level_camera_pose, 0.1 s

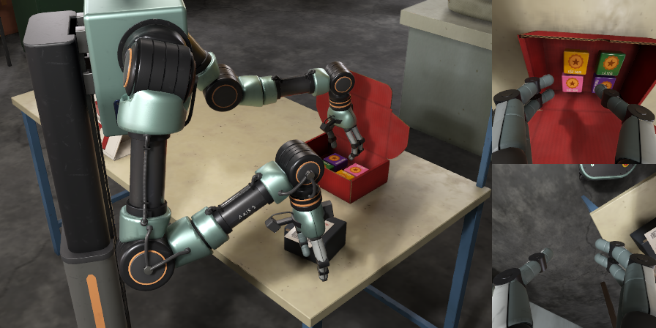R 120 826 970, 17 99 3, -20 0 98, 60, tips 0 -39 145, 12 38 146, -12 38 146. L 258 923 1572, 13 98 12, -66 0 75, 58, tips 0 39 146, 12 -36 147, -12 -37 147. Base. Camera 1048, -1 52 85, 100 3 0
R530707493517599503480500598060t500500500i500500500m500500500 L564731643513598512434500575058t500500500i500500500m500500500 B500500500

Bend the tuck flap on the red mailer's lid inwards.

R530707493517599503480500598059 L564731643513598512434500575059i500499500m500499500
